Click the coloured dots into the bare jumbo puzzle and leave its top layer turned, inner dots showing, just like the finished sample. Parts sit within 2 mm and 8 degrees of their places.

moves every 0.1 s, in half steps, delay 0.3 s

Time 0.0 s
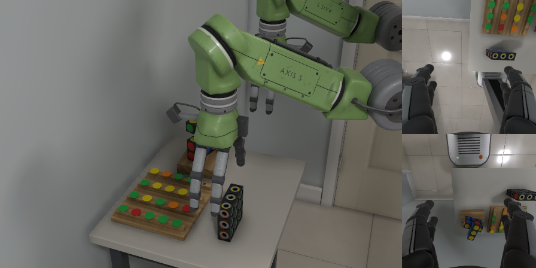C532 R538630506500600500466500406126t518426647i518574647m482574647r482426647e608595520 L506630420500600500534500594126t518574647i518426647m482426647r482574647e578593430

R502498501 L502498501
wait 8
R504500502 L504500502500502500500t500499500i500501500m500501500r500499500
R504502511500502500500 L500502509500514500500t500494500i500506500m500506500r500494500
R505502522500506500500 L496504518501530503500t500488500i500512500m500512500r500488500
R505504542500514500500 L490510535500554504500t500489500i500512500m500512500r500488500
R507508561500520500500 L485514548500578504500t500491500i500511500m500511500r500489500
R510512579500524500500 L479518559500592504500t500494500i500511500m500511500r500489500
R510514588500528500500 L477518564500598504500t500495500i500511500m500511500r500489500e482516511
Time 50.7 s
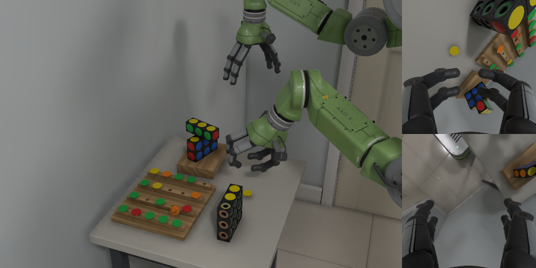C532 R533640559500600500413500451126t518426647i518574647m482574647r482426647e597599523 L521665485454587518414462464030t518523631i518477630m482477630r482523630e590621408

L495548491506430463500
L498562490503438469500
L500560491501456478500
L501550494501474489500
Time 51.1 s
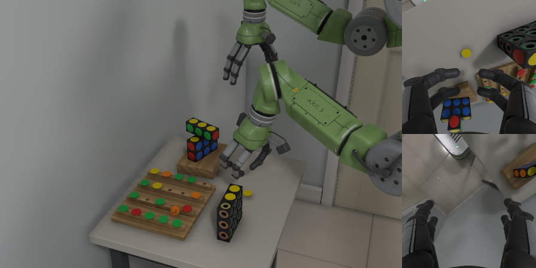C532 R533640559500600500413500451126t518426647i518574647m482574647r482426647e597599523 L520670484476597509438492422030t518523631i518477630m482477630r482523630e585619418

L502534496
L501520498
L501508498500500500500
hold
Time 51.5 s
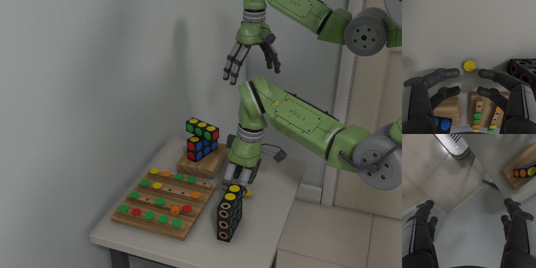C532 R533640559500600500413500451126t518426647i518574647m482574647r482426647e597599523 L520682482487599505462500407030t518523631i518477630m482477630r482523630e580620423

hold
hold
L502504501t500495500i500505500m500505500r500495500
L502508501i500510500m500510500r500490500
Li500505500m500505500r500495500
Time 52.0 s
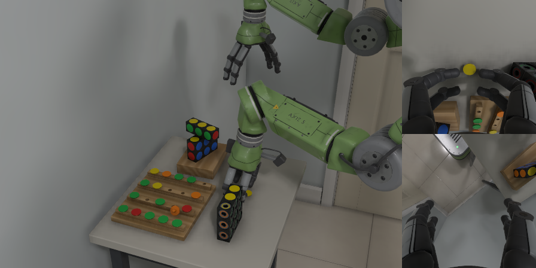C532 R533640559500600500413500451126t518426647i518574647m482574647r482426647e597599523 L520683482487599505463500407030t518523631i518477630m482477630r482523630e580620423

Lt500497500i500505500m500505500r500495500
L501500498t500502499i500501499m500501499r500499499
Lt500500499i500505498m500504498r500496498
Lt500499499m500504498r500496498
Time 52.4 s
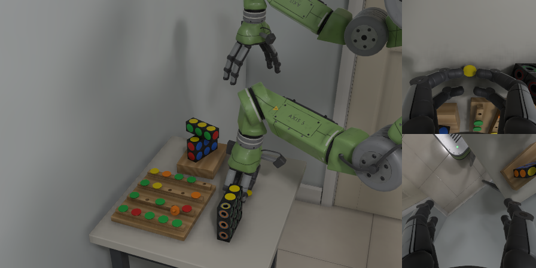C532 R533640559500600500413500451126t518426647i518574647m482574647r482426647e597599523 L520685482487599505463500407019t518518631i518483631m482484631r482516630e580620423

Lt500496499i500505498m500505498r500495498
Li500505499
Lt500495499m500503500r500497500
Li500506498m500502500
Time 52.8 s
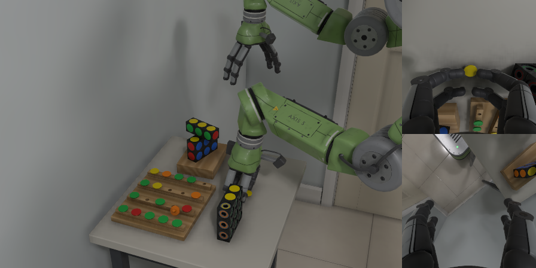C532 R533640559500600500413500451126t518426647i518574647m482574647r482426647e597599523 L520685482487599505463500407018t518519630i518485630m482487629r482512629e580620423

L501496498
L501480498t500496498
L501460498
L503432499
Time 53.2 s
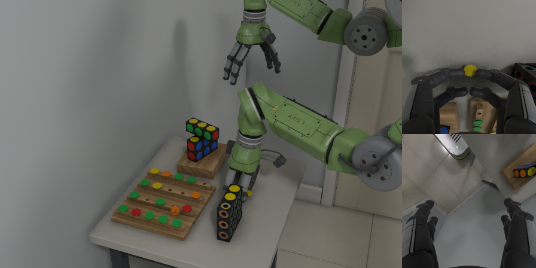C532 R533640559500600500413500451126t518426647i518574647m482574647r482426647e597599523 L520684482487599505463500407017t518518631i518485631m482491628r482509628e580620423

L500410496
L493402481
L484408462
L474432437e504488491
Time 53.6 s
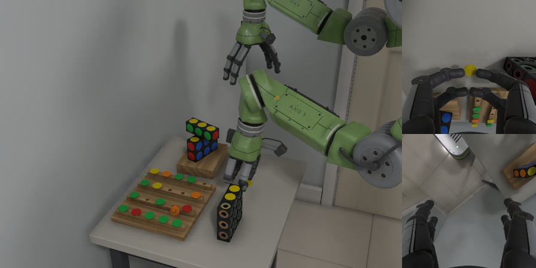C532 R533640559500600500413500451126t518426647i518574647m482574647r482426647e597599523 L520674482487599505463500407017t518518631i518485631m482491628r482509628e580619423

L464458415e510496487
L459482402e513500486
L459494402e513502491
Re500500500 L463502408e509508495
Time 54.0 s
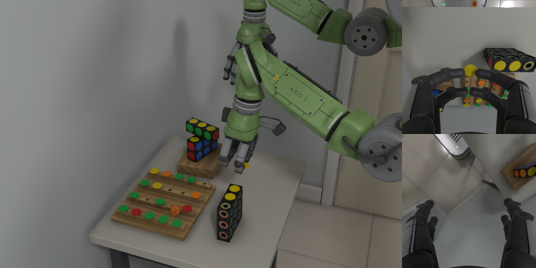C532 R533640559500600500413500451126t518426647i518574647m482574647r482426647e597599523 L516658473487599506462500407017t518518631i518485631m482491628r482509628e581614422

L469504420
L478510443
L488514468
L497512488
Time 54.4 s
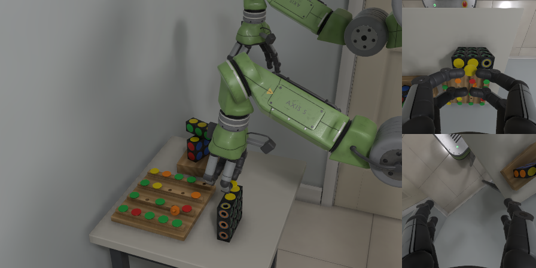C532 R533640559500600500413500451126t518426647i518574647m482574647r482426647e597599523 L508657453487599506462501407017t518518631i518485631m482491628r482509628e584615419

L500508496
hold
hold
hold
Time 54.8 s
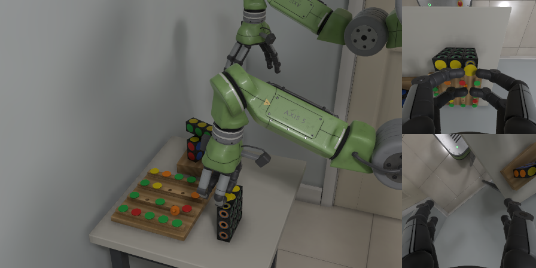C532 R533640559500600500413500451126t518426647i518574647m482574647r482426647e597599523 L505659447487599505463500407017t518518631i518485631m482491628r482509628e584616419

hold
hold
L502500501
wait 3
L500502500
L500506500
L500512500
L500518500
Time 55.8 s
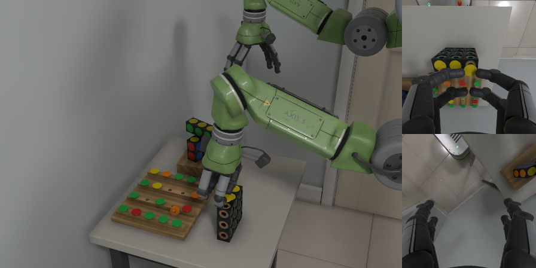C532 R533640559500600500413500451126t518426647i518574647m482574647r482426647e597599523 L505660447487599505463500407017t518518631i518485631m482491628r482509628e584616419

L501516498
L503510499
L503504499
hold
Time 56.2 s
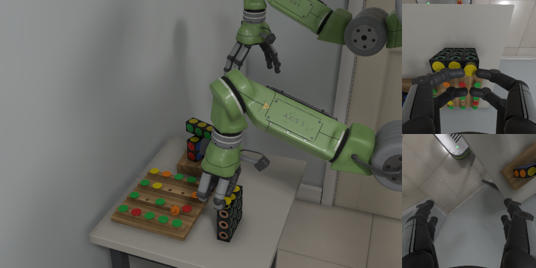C532 R533640559500600500413500451126t518426647i518574647m482574647r482426647e597599523 L505662447487599505463500407017t518518631i518485631m482491628r482509628e584617419

hold
L502504501i500505498r500499499
Lt500499500i500502500r500499500
Lt500501500i500499500m500499500r500501500
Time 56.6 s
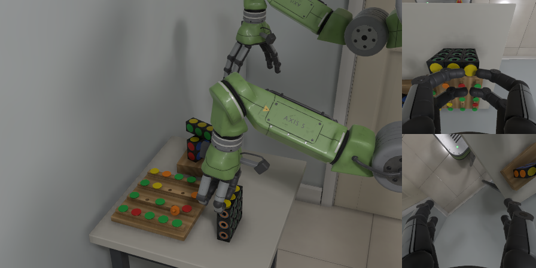C532 R533640559500600500413500451126t518426647i518574647m482574647r482426647e597599523 L505663447487599505463500407017t518518631i518486630m482491628r482509628e584617419

L503500499t500502500m500498500r500502501
Lt500503500i500497500m500497500r500503500
Lt500503500i500496500m500497500r500504500
L501498498t500506500i500493500m500492500r500508500
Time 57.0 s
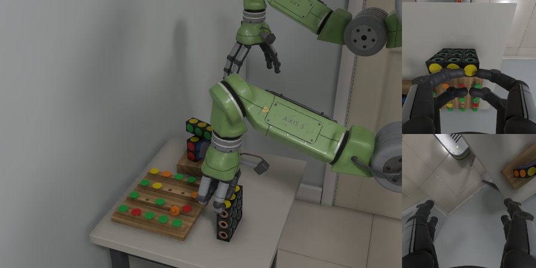C532 R533640559500600500413500451126t518426647i518574647m482574647r482426647e597599523 L505664447487599505463500407017t518518631i518485631m482491628r482508628e584618419

L501496498t500507501i500492500m500490501r500511501
L503492503503500499500t500504501i500495500m500491502r500509502
L506490511505500498500t500499500m500494502r500506502
L507492519507500499500r500503501
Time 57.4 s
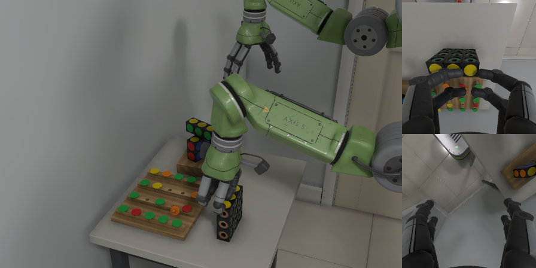C532 R533640559500600500413500451126t518426647i518574647m482574647r482426647e597599523 L505664447487599505463500407024t518522630i518482630m482487628r482513628e584618419

L507496519507500499500
L503506512505500498500t500499500
L502516505
L500520500
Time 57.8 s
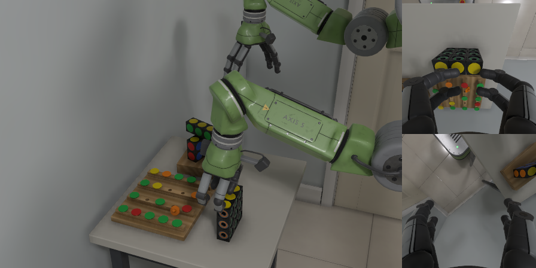C532 R533640559500600500413500451126t518426647i518574647m482574647r482426647e597599523 L506662450488599508463503407031t518524631i518477630m482478630r482522630e584617419

L503520499t500500501
L504518500t500500502
Lt500501503
hold
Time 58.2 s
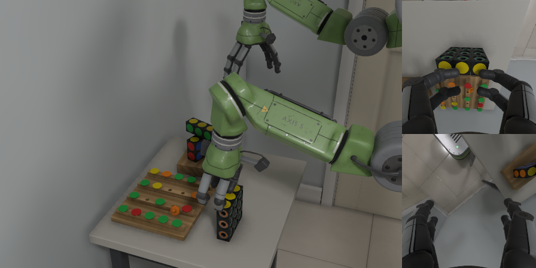C532 R533640559500600500413500451126t518426647i518574647m482574647r482426647e597599523 L506664451489599510463505407030t518523629i518477630m482478630r482522630e584617419

Lt500501504i500500502
Lt500501505
L505510498
L504504500t500501505
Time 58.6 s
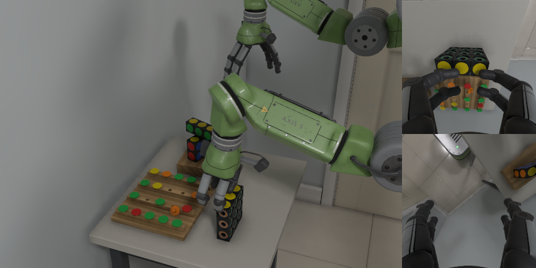C532 R533640559500600500413500451126t518426647i518574647m482574647r482426647e597599523 L506664451489599509462504407030t518523628i518477629m482478630r482522630e583617419

L504496500
L504488500t500502504
L503486499
L501486498t500501500i500500499
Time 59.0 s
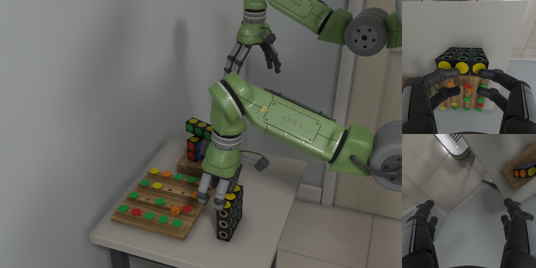C532 R533640559500600500413500451126t518426647i518574647m482574647r482426647e597599523 L506664451489599509462504407030t518522631i518477631m482478630r482522630e583617419

L503490499t500499497
hold
hold
hold
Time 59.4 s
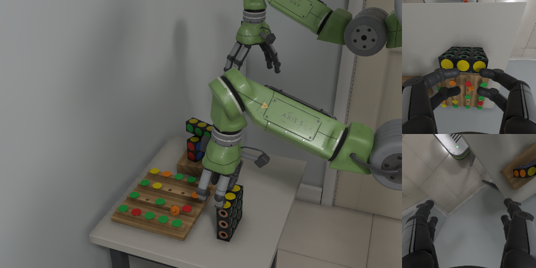C532 R533640559500600500413500451126t518426647i518574647m482574647r482426647e597599523 L506661451489599510463505407031t518524633i518477631m482478630r482522630e584616419

L501490498499502502500t500505499i500495500m500494500r500506500
L503480499495506502500t500510502i500489503m500488503r500512503
L506476505485520504500t500512506i500487507m500486507r500513507
L511480509472534507500m500490506
L514488513461548508500t500504503
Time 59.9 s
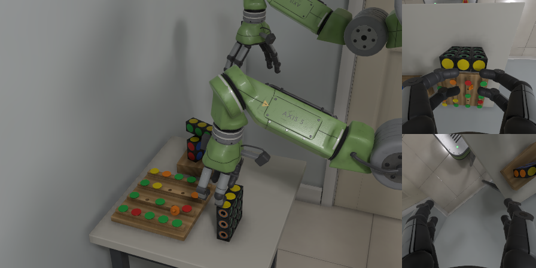C532 R533640559500600500413500451126t518426647i518574647m482574647r482426647e597599523 L506660451488599509462504408035t518526631i518475630m482475630r482525631e584616419

L515496516455556508500m500499501
L517500516450558503500
L517500516447558500500
L517498516446558493500
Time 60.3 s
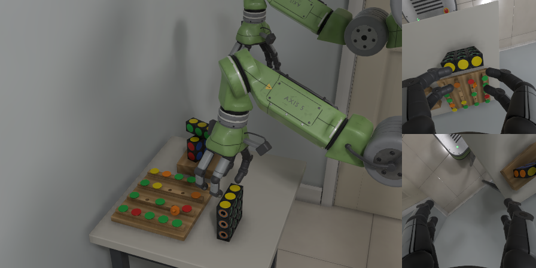C532 R533640559500600500413500451126t518426647i518574647m482574647r482426647e597599523 L508656453484598491439483423057t518536636i518463637m482463637r482537637e582615420

L517500516444556487500t500501501
Re500502500 L517500516443552485500e481474537
L517500516443550480500
L517504516443546476500
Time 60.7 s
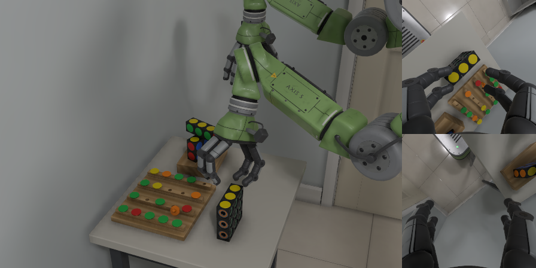C532 R533640559500600500413500451126t518426647i518574647m482574647r482426647e597599523 L511656456477590463413464466057t518536636i518463637m482463637r482537637e578616424

L517514515442544473500
L515528516447538471500
L514546513453530472500
L510550507467520480500
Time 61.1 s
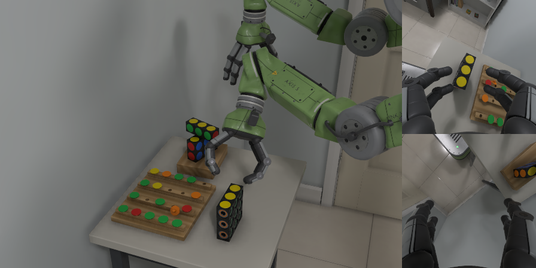C532 R533640559500600500413500451126t518426647i518574647m482574647r482426647e597599523 L514656459472573437404475513058t518537637i518463637m482463637r482537637e574611433

L506544501483510490500
L503532499495504496500
L503520497
L503508497
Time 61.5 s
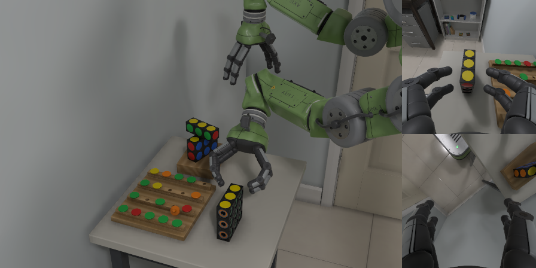C532 R533640559500600500413500451126t518426647i518574647m482574647r482426647e597599523 L516665461470556423406499535058t518537637i518463637m482463637r482537637e571612443

hold
L501500498500500500500
hold
hold
